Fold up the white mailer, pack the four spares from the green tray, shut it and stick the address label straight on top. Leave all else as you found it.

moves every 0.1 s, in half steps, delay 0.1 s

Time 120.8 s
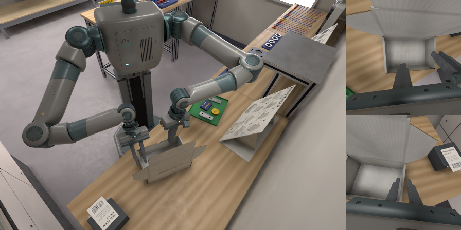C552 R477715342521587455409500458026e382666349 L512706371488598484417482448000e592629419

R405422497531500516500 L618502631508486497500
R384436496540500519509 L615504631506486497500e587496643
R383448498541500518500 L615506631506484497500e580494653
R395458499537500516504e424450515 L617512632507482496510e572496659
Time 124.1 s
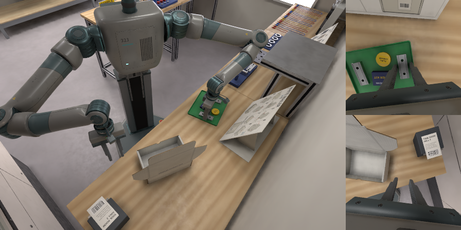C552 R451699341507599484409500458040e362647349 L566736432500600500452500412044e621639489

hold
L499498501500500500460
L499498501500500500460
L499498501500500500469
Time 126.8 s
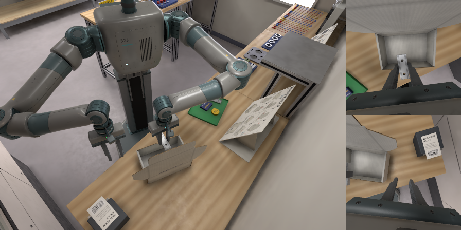C552 R451699341507599484409500458040e362647349 L500707365501600501412501452032e573627404

L427586432e406560459
L460616461496506501500e440576481
L487622485e467578496
L500610497
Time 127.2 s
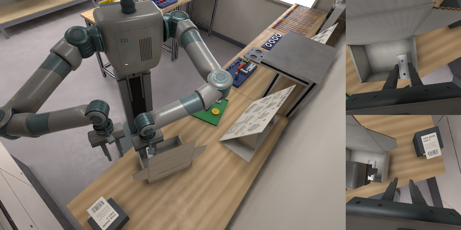C552 R450699341507599484409500458040e362647349 L485718352501600501410501457032e556635396

L503586503
L503566503
L503540503
L503522503500500500510
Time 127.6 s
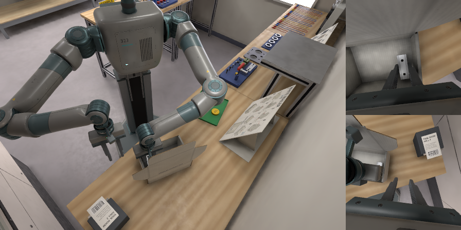C552 R451699341507599484409500458040e362647349 L485734352500600500409500458032e554644396

L503506503
hold
hold
hold
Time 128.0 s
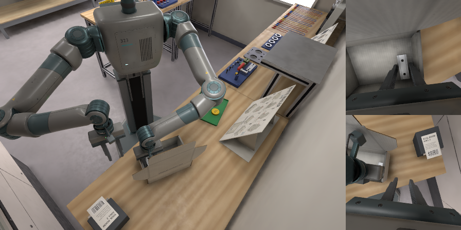C552 R451699341507599484409500458040e362647349 L485737352500600500409500458042e554646397

hold
hold
L503498503
L504498504
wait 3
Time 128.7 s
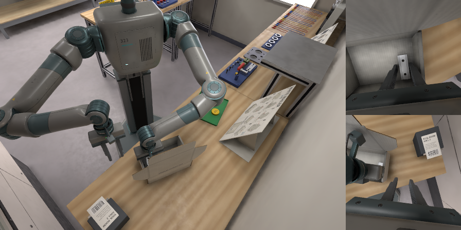C552 R451699341507599484409500458040e362647349 L486737352500600500409500458042e554646397

hold
R500494503 L500494503
R500482503e501486499 L500482503e496486499
R500466503e501470499 L500464503e496470499
R501448504e501454499 L500446503e499454499
R501438504e503446497 L500438503e499446499
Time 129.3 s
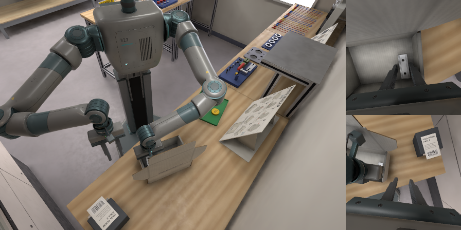C552 R450696341507599484409500458040e362645349 L485735352500600500409500458042e554644397

R501438504e504446499 L500438503e499446499
R501442501e503448500 L500442503e497448500
R501442501e503446500 L500444503e497448500
R501442501e501446501 L501444501e497446500
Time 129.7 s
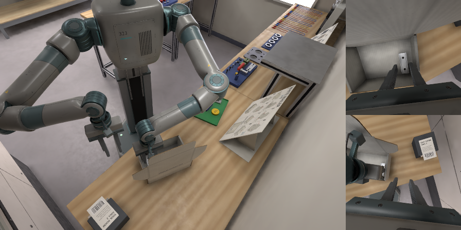C552 R451687342507599484409500458040e363636349 L485725352500600500409500458042e554635397

R500440503e501442499 L501440501e497444500
R501442504e500446500 L501442504e497446500
R501448504e500448500 L501448504e496450499
R501462504e500458503 L501462504e494460500
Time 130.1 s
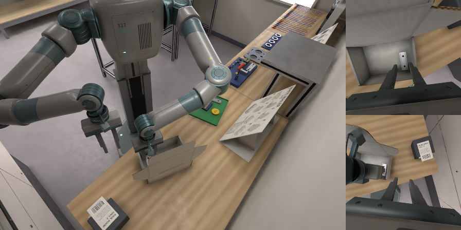C552 R451678341507599484409500458040e362627349 L485716352500600500409500458042e554626397

hold
hold
hold
hold
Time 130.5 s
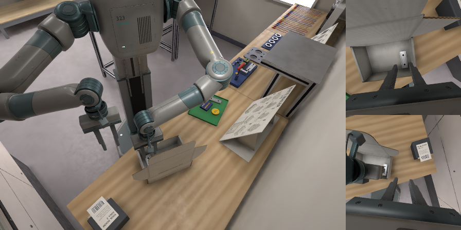C552 R451674342507599484409500458040e362622349 L485712352500600500409500458042e554621397

L516472518500496500500
L535454539500494500500
L566454570500490500500
L592472598500486500500
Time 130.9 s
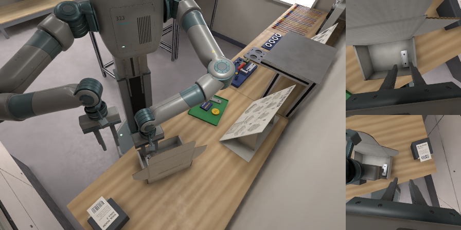C552 R450674341507599484409500458040e362622349 L487709354500600500410500457042e557619398

L611488616501484501500
L618496623501484501500
L621500625501484501500
L619500627503484500500
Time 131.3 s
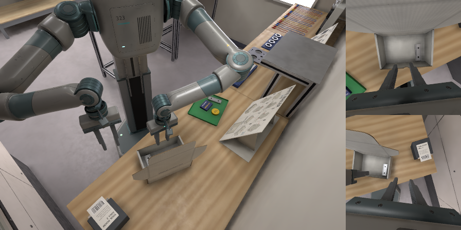C552 R451674342507599484409500458040e362622349 L503706370500600499414500450042e576616408

L619502627501482499500
L619500627501482499500
L621502628501482499500
L621502628503482500500e600490644
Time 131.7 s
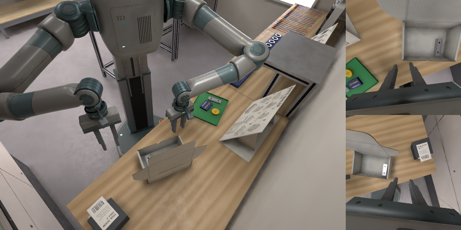C552 R451674341507599484409500458040e362622349 L522706389500600499419500442042e595616426

L617506630501482501500e592486653
L612512631501480501500
L607520634501476499500
L601528637501474499503
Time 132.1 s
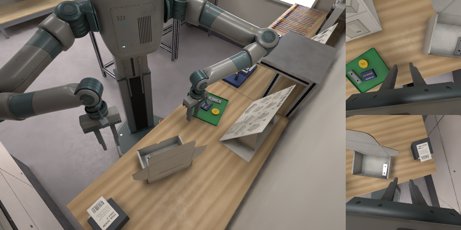C552 R451674342507599484409500458040e362622349 L541707409500600499425499434042e611614450

R499498501 L597534638501472499500
L596536640501470499500
L594538639500470500500e520484686
L594538639500470500503
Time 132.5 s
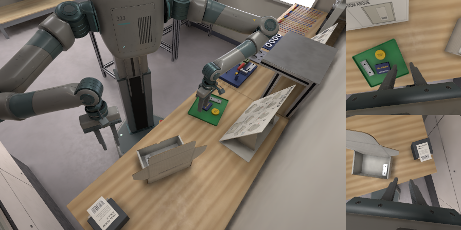C552 R451674342507599484409500458040e362622349 L557712430500600500436500423045e620615480

R499498501 L593538640500470500500
L591536639501470499504
L588534630501472499500
L578530615501476499500
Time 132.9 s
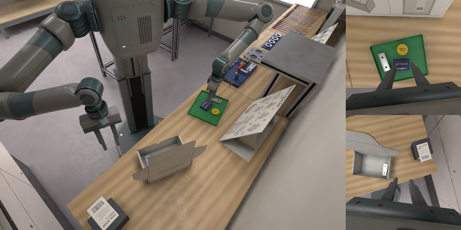C552 R451674342507599484409500458040e362622349 L573719452499600500449499414052e620611510

L554520580501482499500
L529508545
hold
hold
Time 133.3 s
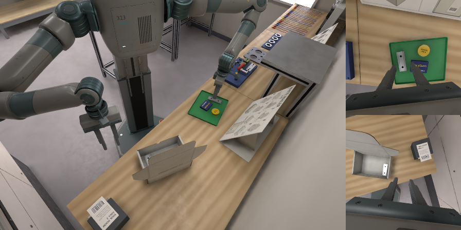C552 R451673342507598484409500458040e362622349 L583723466500600500459500409052e617607527

L499498501500500500500
hold
hold
L504520499
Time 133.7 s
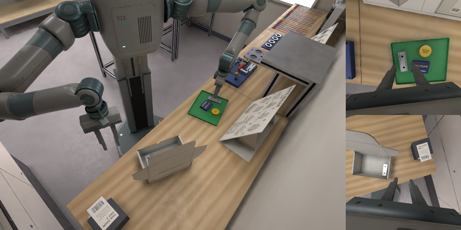C552 R451674342507599484409500458040e362622349 L583723467500600500460500408052e616606528

L511542497500502500496
L513556496
L510558498500502500500
L504552499
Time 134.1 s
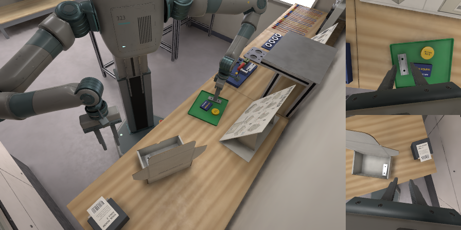C552 R451673342507599484409500458040e362622349 L585729466500600500459500409048e617608525

L501544501
L499528501
L499514501
L497504500
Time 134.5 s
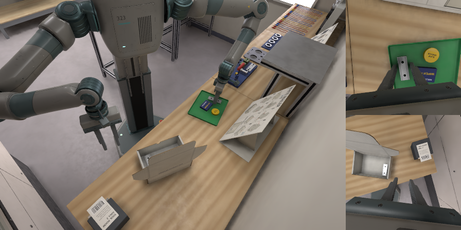C552 R451673342507599484409500458040e362622349 L586736466500600500459500409048e618612521

hold
hold
L499498501499500499460
L499498501499500499460
L499498501500500500460
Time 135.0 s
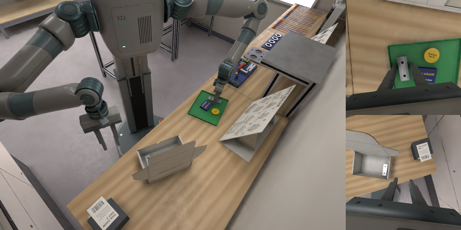C552 R451673342507599484409500458040e362622349 L586736466500600500459500409041e618612520

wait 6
L494498500
hold
hold
hold
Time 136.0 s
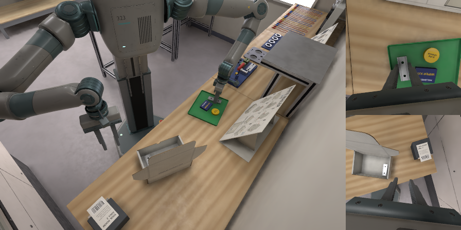C552 R451673342507599484409500458040e362622349 L585736466500600500459500409032e618612520

hold
L497460500
L491424494500502500500
L474400469500508500500
L451400439500514500500e509486467
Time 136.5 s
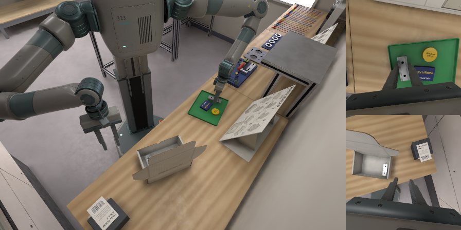C552 R451674341507599484409500458040e362622349 L585732465500600500458500409032e618610522

L428418405500520500500e520508408
L413438383500526500500e525518357
L405454374500528500500
L403458370500528500500
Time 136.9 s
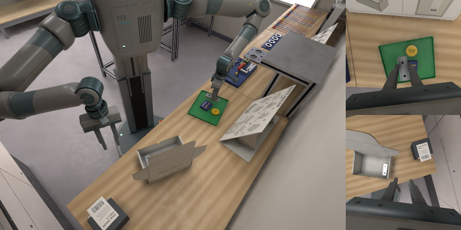C552 R451673342507598484409500458040e362622349 L576719453500600500450500413032e620610513

L400460370500528500500
L399460372500528500500e484514306
L397464370499528499500e471508305
L397466370497528500500e457502311
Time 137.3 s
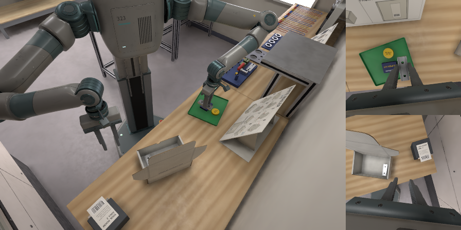C552 R451673341507599484409500458040e362622349 L561713432500600501437501422032e621614483

L396470369499528501500
L396474369499526501500
L393480372499524501500
L393484372497522500500
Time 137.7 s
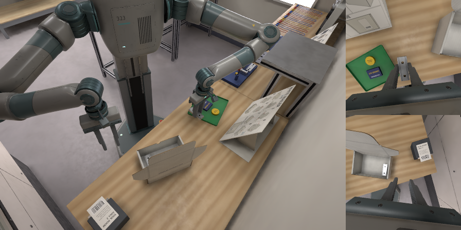C552 R451674341507599484409500458040e362622349 L545708411500600501426500433032e613614453

L392488373497520500500e406504353
L389492373499520501500e399500360
L389494373499520501500
L389496373499520501500
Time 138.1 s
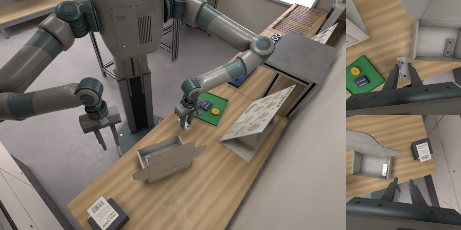C552 R451673341507599484409500458040e362622349 L528707390500600500419500442032e599615429

L390496374497518500500
L392500376497518500500
L398518384497518500500
L409546395497516500500
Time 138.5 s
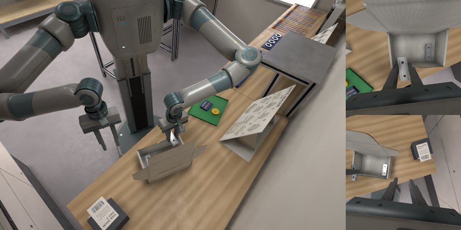C552 R451674341507599484409500458040e362622349 L510707370500600501413500451032e580616411

L437586427
L465616458497506500500
L487622485
L500608497
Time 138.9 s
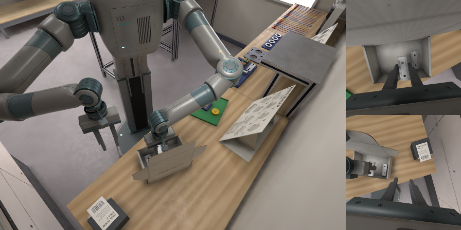C552 R450674341507599484409500458040e362622349 L498718356500600501410500457032e564624402

L503586503
L504564504
L501538504
L501520504500500500510
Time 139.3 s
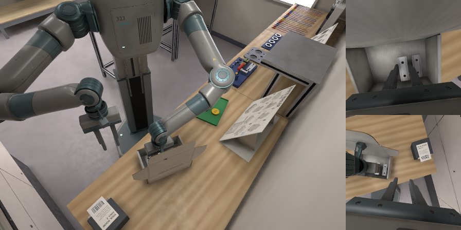C552 R451674341507599484409500458040e362622349 L497734355500600500410500457032e560633403

hold
hold
hold
hold
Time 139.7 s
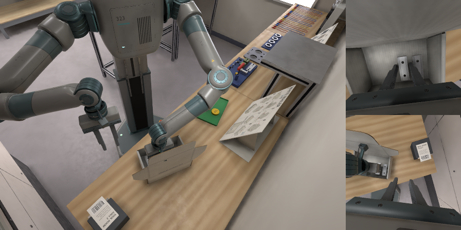C552 R451674341507599484409500458040e362622349 L497736355500600500410500457042e559635403

hold
hold
hold
L503498506
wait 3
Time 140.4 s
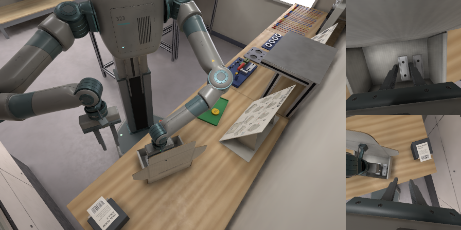C552 R451674341507599484409500458040e362622349 L498736355500600500410500457042e559635404

L501498501
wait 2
L500462503
L500422503
L501380501
L506360508
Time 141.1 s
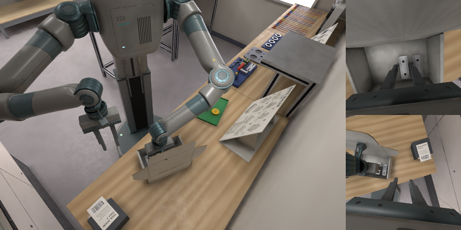C552 R451674341507599484409500458040e362622349 L498732355500600500410500457042e561632403

L524362526
L550380552
L578418578501498501500
L599456599501496501500
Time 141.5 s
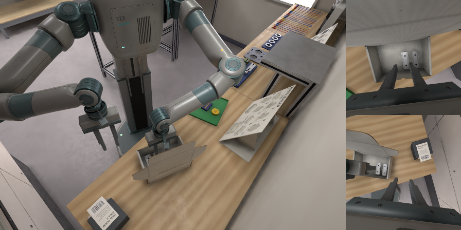C552 R450674341507599484409500458040e362622349 L501711358500600499410500457042e569619404

L612484611
L618498617503496500500e610486596
L618502620e608484604
L616502618501496499500
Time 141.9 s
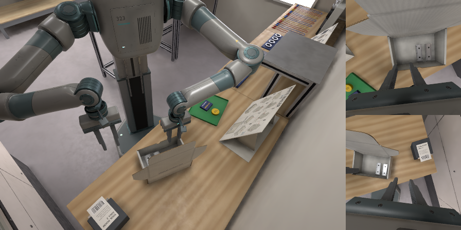C552 R451674341507599484409500458040e362622349 L517706373500600499410499456042e587615417

L616502618501496499500
L616502618
L615508620503496500500
L615516620501494501503
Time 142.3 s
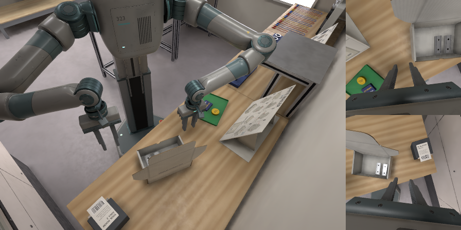C552 R451674341507599484409500458040e362622349 L536706392500600499411500454042e604613436

L611528618500494500500e566496650
L607536620500494500508
L604542620501494499500
L602546619501494499507
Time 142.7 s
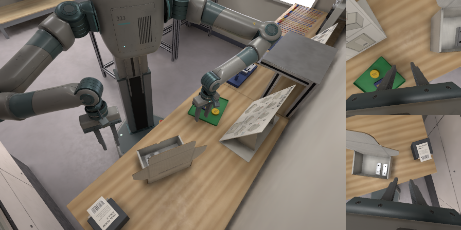C552 R451673342507599484409500458040e362622349 L554710410500600499413499451051e616612460

L602546619501492499500
L601546617501492499511
L595544609
L584538598500494500500
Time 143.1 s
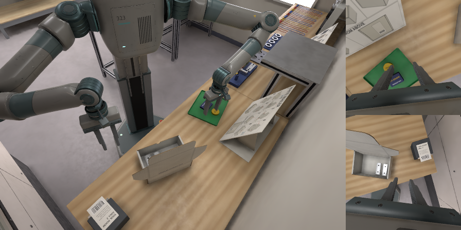C552 R451674342507599484409500458040e362622349 L571718428500600500415500448069e621612486

L558524567e498490576
L530512538e499490538
hold
hold
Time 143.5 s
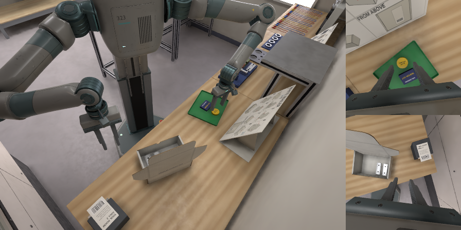C552 R451673342507598484409500458040e362622349 L582723441499600500416499446069e621611502

hold
hold
hold
hold
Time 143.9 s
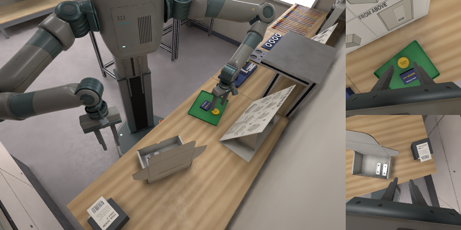C552 R451674341507599484409500458040e362622349 L582723441500600500416500446069e621610502

hold
L496498499
hold
hold
hold
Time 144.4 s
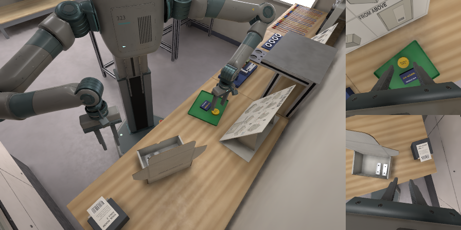C552 R451673342507599484409500458040e362622349 L582723441500600500416500446069e621611502

hold
L499530501
L497560500500498500500
L497576500
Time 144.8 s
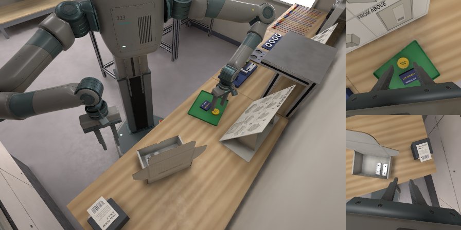C552 R451673342507599484409500458040e362622349 L582725441500600500416500446069e621611501

L499570501
L499548501
hold
hold
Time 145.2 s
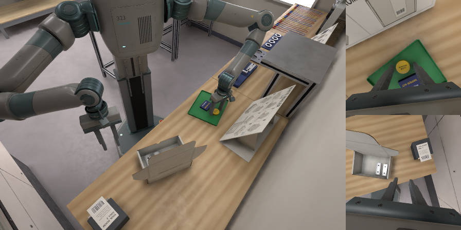C552 R451674341507599484409500458040e362622349 L582736441500600500416500445069e621616496

hold
hold
L497500500500500500460
L497498500500500500460
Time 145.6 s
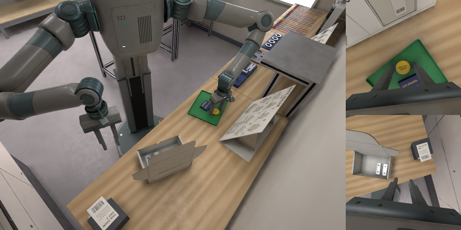C552 R451673342507599484409500458040e362622349 L582736441500600500416500445069e620617496

L499498501500500500460
L499498501500500500490
L499498501500500500490
L499498501500500500490
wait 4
L497460500
L494422494
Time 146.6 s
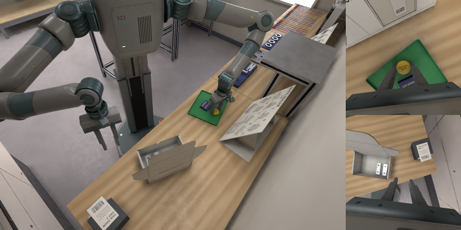C552 R451673342507599484409500458040e362622349 L582737441499600500416500445048e620617496

L471396472499502499500e506460491
L444396443501504499500
L418412412501506499500
L402430394501508499500
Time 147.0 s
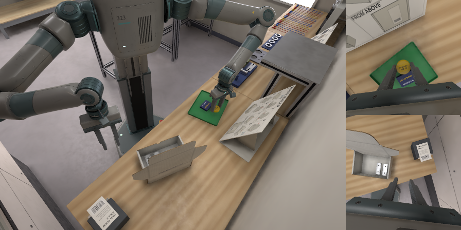C552 R451673342507598484409500458040e362622349 L578723437500600499416499446048e621612496

L392444384500508500500
L388450383500508500500e469502331
L385454383500508500500e458502328
L382460383499508501500e445496327
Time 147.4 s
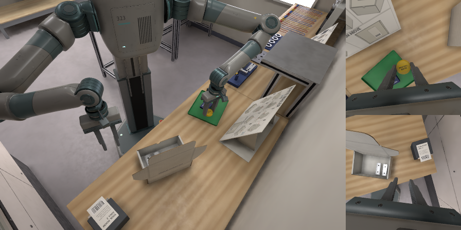C552 R451674341507599484409500458040e362622349 L562714419500600500414501449048e619612472

L379466383499508501500e434502333
L378474382499506501500e422504339
L376482383499506501500
L372488385499506501500
